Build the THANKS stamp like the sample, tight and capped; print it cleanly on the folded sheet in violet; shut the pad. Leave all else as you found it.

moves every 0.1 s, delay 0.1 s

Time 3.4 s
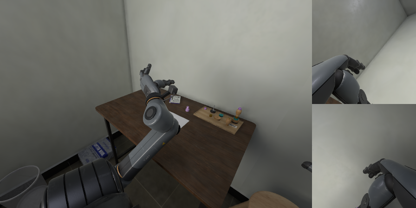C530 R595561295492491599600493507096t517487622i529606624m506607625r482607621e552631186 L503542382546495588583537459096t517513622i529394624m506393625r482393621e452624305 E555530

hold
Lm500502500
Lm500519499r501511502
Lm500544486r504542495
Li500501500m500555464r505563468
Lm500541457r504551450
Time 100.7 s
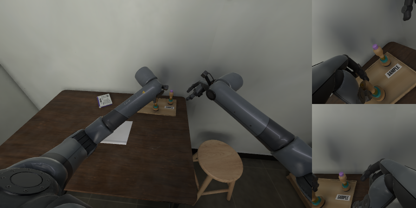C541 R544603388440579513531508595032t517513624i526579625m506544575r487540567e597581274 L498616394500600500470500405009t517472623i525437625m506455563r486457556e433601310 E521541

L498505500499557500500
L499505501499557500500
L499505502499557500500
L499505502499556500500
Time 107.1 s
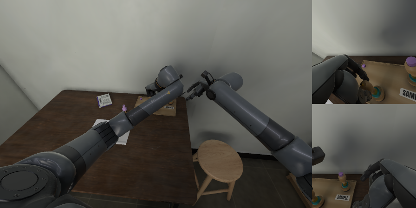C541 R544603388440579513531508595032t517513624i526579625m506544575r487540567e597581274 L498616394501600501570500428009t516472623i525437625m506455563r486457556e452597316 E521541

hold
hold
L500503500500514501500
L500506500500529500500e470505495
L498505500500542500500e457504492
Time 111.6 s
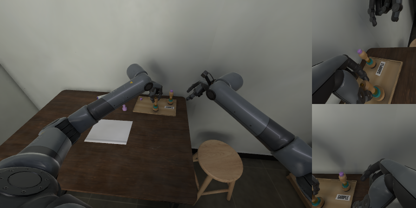C541 R544603388440579513531508595032t517513624i526579625m506544575r487540567e597581274 L498617394499600500426499432009t517472623i525437625m506455563r486457556e421588314 E521541

L499505502499557499500
L499505501499557500500
L500505501499555500500
L501505501499548500500
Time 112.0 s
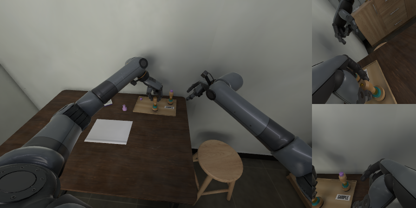C541 R544603388440579513531508595032t517513624i526579625m506544575r487540567e597581274 L498616395499600500400499507009t517472623i525437625m506455563r486457556e432579323 E521541

L501505501499537500500
L500505500500521500500
L499505499500508500500
hold
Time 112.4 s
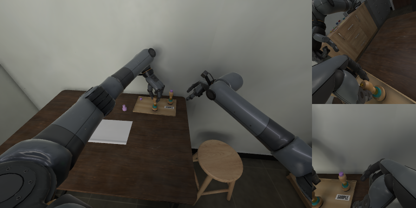C541 R544603388440579513531508595032t517513624i526579625m506544575r487540567e596581274 L498616395499600499418500557009t517472623i525437625m506455563r486457556e452568330 E521541

L500505500
hold
L500504501499498500500
L500502501500487500500
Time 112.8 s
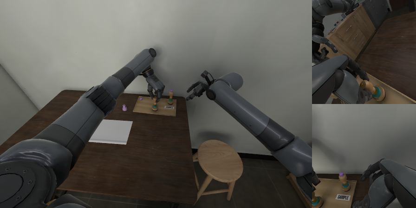C541 R544603388440579513531508595032t517513624i526579625m506544575r487540567e597581274 L498616395499600499419499558009t517472623i525437625m506455563r486457556e452568330 E521541

L499498500500473500500
L498498499500459499500
L499498499500449499500
L500498498500445499500
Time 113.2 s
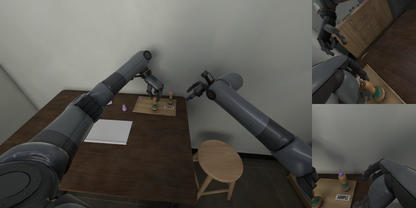C541 R544603388440579513531509595032t517513624i526579625m506544575r487540567e597581273 L497616394498600499403499525009t516472623i525437625m506455563r486457556e438576325 E521541

L501498497500444499500
L501499498501444499500
L501500498501445499500
L501500498500445499500
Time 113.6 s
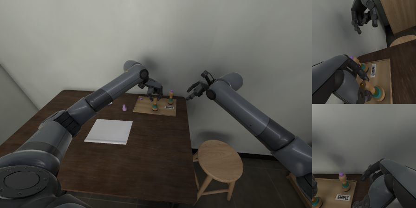C541 R544603388440579513531508595032t517513624i526579625m506544575r487540567e597581274 L497616394499600499416498446009t516472623i525437625m506455563r486457556e421585316 E521541

L501500499500444500500
L501500500500444500500
L501500500500444500500
L501500500500443501500
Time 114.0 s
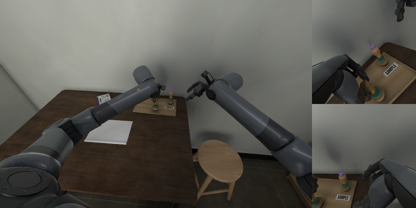C541 R544603388440579513531508595032t517513624i526579625m506544575r487540567e597581274 L498616394501600499481499402009t516472623i525437625m506455563r486457556e424591314 E521541

L501500500500444501500
L501500500500453501500
L501501499499466502500
L500504499499493502500e507498502
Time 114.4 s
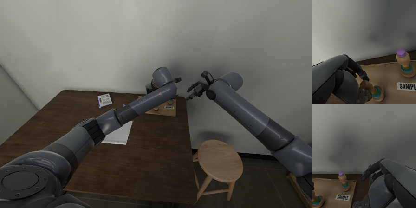C541 R544603388440579513531508595032t517513624i526579625m506544575r487540567e597581274 L498616394501600501555500416009t516472623i525437625m506455563r486457556e442594318 E521541

L499506499500520501500e478500497
L498505499500540500500e459501492
L498505500499551500500e453499489
L498505500499556500500e454495489
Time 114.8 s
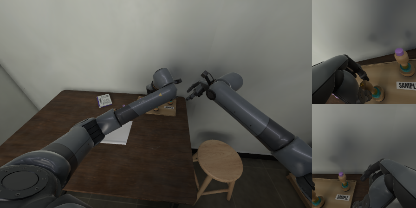C541 R544603388440579513531508595032t517513624i526579625m506544575r487540567e597581274 L498617394500600501539501408009t516472623i525437625m506455563r486457556e438593317 E521541

L499505500499557500500e459490490
L498504500499557500500
L498504500500557500500
L498504501500557500500
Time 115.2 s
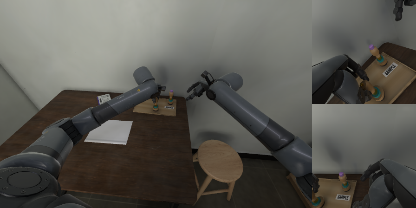C541 R544603388440579513531508595032t517513624i526579625m506544575r487540567e597581274 L498617394500600499460499408009t517472623i525437625m506455563r486457556e421589314 E521541

L499504501499556500500
L500505502499556499500
L500505502499557499500
L501504501499557499500
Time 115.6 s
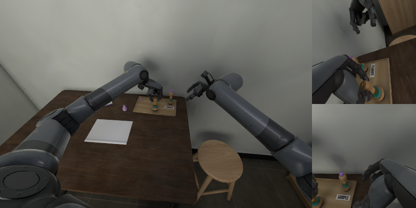C541 R544603388440579513531508595032t517513624i526579625m506544575r487540567e597581274 L497617395499600499406499467009t517472623i525437625m506455563r486457556e422582319 E521541

L502505500499556499500
L502505500500548499500
L501504499500535500500
L500501499499508500500
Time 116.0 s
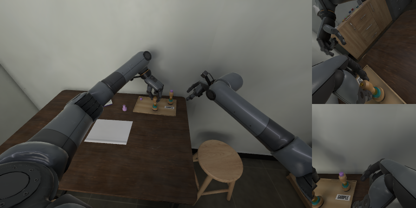C541 R544603388440579513531508595032t517513624i526579625m506544575r487540567e597581274 L498617395500600500409500542009t517472623i525437625m506455563r486457556e443572328 E521541

L500498500499481500500
L498497500500460500500
L498498498500449500500
L499498497500446499500
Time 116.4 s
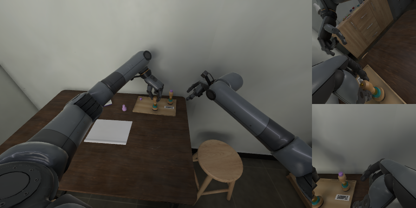C541 R544604388440579513531509595032t517513624i526579625m506544575r487540567e597581273 L497616395498600499403499525009t516472623i525437625m506455563r486457556e437575325 E521541

L501498498501445499500
L502499498501446499500
L501500498500446499500
L501499499500446499500
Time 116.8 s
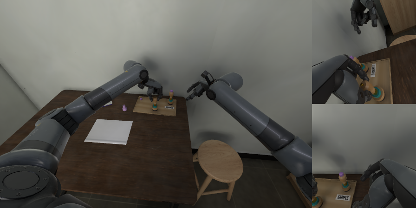C541 R544603388440579513531508595032t517513624i526579625m506544575r487540567e597581274 L497616394499600499415499447009t516472623i525437625m506455563r486457556e419582316 E521541

L501499499500445500500
L501500499500444500500
L501500500501444500500
L501500500500444501500
